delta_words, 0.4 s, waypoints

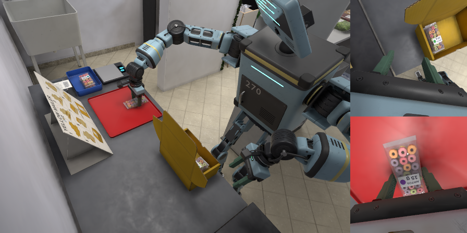R -151 853 926, 0 100 -1, -57 0 82, 58. L 269 669 377, -43 90 0, 0 0 100, 65. Base. Camera 1734, 6 72 69, 100 -9 0

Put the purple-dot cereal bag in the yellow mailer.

R right 1 up 23 tipaway 0 close 22 L down 1 B500500500
